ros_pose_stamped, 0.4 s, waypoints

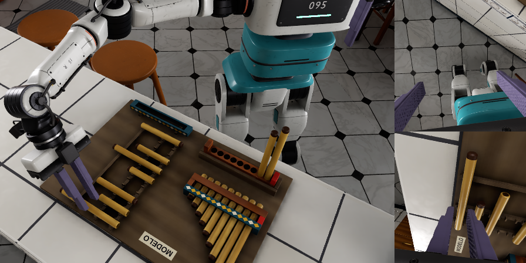R 504 -631 976, 36 25 -90, -75 65 -12, 23. L 289 97 1200, 0 0 -100, 0 -100 0, 128. Base. Camera 894 -470 1668, -62 14 -77, 17 98 4
right_pose: {position: {x: 0.5043, y: -0.6309, z: 0.9760}, orientation: {x: -0.418, y: 0.880, z: 0.035, w: 0.223}}
right_gripper: {position: 0.0232}
left_pose: {position: {x: 0.2891, y: 0.0974, z: 1.2002}, orientation: {x: 1.000, y: 0.001, z: 0.000, w: 0.001}}
left_gripper: {position: 0.1280}
base: {forward: 0.0000, left: 0.0000, turn_left: 0.000}

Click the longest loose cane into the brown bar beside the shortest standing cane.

right_pose: {position: {x: 0.5048, y: -0.6320, z: 0.9435}, orientation: {x: -0.417, y: 0.881, z: 0.036, w: 0.223}}
right_gripper: {position: 0.0230}
left_pose: {position: {x: 0.2892, y: 0.0975, z: 1.2002}, orientation: {x: 1.000, y: 0.001, z: 0.000, w: 0.001}}
base: {forward: -0.0001, left: 0.0000, turn_left: 0.000}
